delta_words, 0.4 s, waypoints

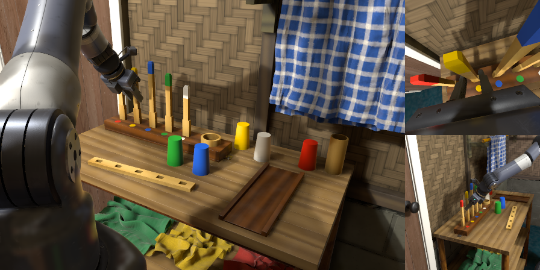R -218 337 1074, 32 77 54, 87 -1 -50, 30. Base. Camera 466, 1 40 92, 100 -2 0

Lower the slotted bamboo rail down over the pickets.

R left 4 up 4 near 10 tipleft 1 open 16 B500500500
